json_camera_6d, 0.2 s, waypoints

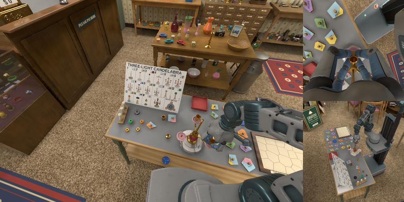R 302 200 651, 0 64 77, -100 0 0, 19, tips 0 -19 156, 19 0 157, 0 19 156, -19 0 157. Base. Head 8 50. Camera 787, 0 -64 -77
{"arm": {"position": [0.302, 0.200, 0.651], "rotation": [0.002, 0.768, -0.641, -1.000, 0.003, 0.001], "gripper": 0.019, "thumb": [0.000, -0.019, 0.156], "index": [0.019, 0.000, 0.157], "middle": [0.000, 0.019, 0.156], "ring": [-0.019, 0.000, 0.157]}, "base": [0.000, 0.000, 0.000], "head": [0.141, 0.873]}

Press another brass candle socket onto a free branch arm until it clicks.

{"arm": {"position": [0.303, 0.207, 0.658], "rotation": [0.002, 0.768, -0.640, -1.000, 0.003, 0.001], "gripper": 0.004, "thumb": [0.000, 0.006, 0.141], "index": [-0.023, 0.000, 0.125], "middle": [0.000, -0.020, 0.126], "ring": [0.023, 0.000, 0.124]}, "base": [0.000, 0.000, 0.000], "head": [0.125, 0.871]}
